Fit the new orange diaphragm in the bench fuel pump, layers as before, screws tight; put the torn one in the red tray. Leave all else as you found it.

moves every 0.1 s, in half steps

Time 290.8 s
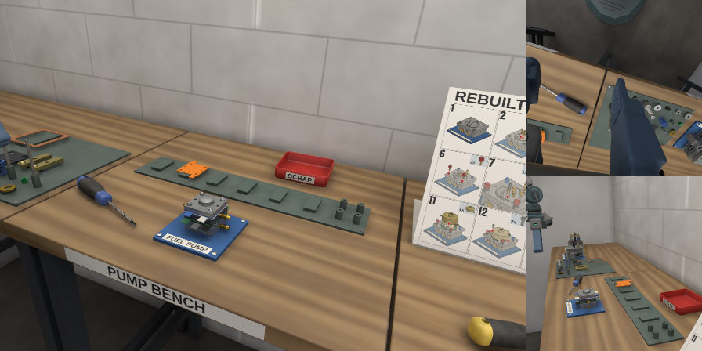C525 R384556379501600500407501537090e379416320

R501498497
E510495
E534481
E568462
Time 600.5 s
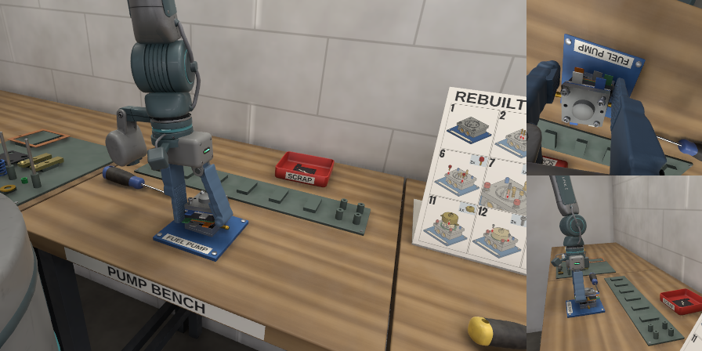C525 R471586382509600496409510539072e449429362

hold
hold
hold
hold
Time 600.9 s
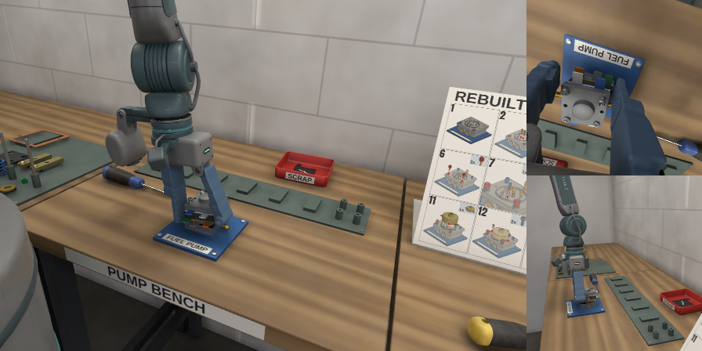C525 R471586382509599496409510539072e449429362

hold
hold
hold
hold
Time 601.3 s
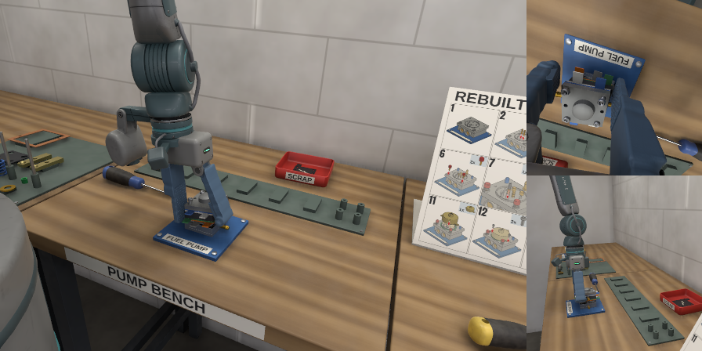C525 R471585382509599496409510539072e449429362

hold
hold
hold
hold
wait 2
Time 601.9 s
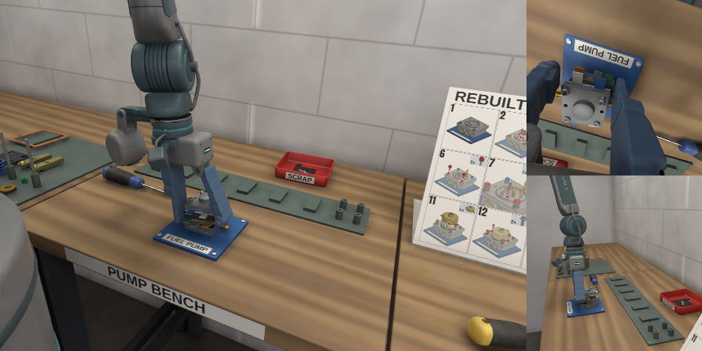C525 R471585382509600496409510539072e449429362

R503498497
hold
R505498496
R507498495
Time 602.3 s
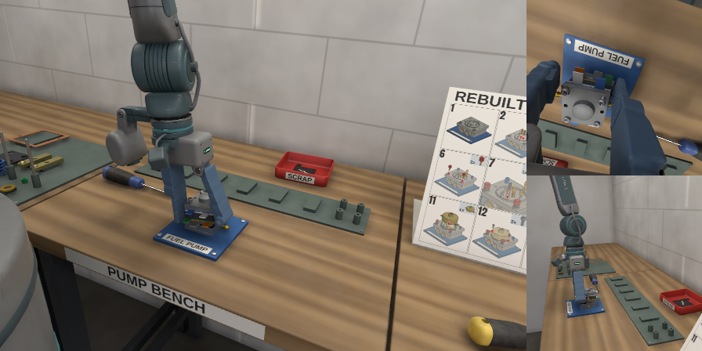C525 R471585382509600496409510539072e449429361

R508498494
hold
R510498493
R512498493
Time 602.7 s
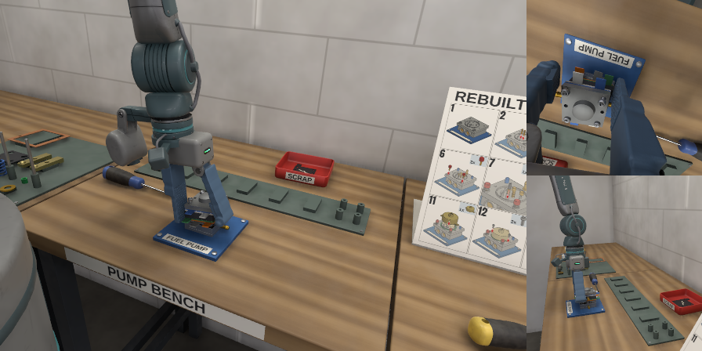C525 R471585382509600496408509539072e449429361

hold
R514498492
R516498491
hold
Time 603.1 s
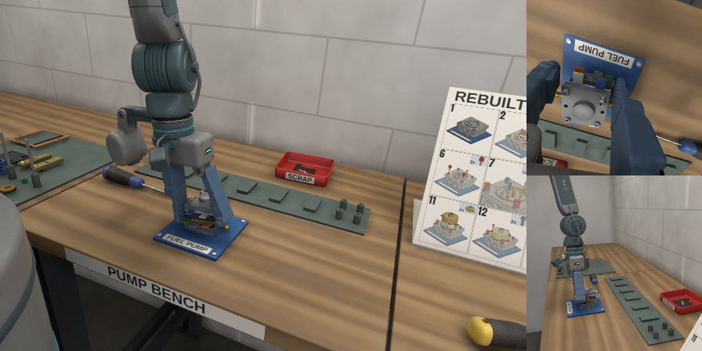C525 R471585382508600497408509539072e450429361

R518498490
hold
hold
R503498497499500498500
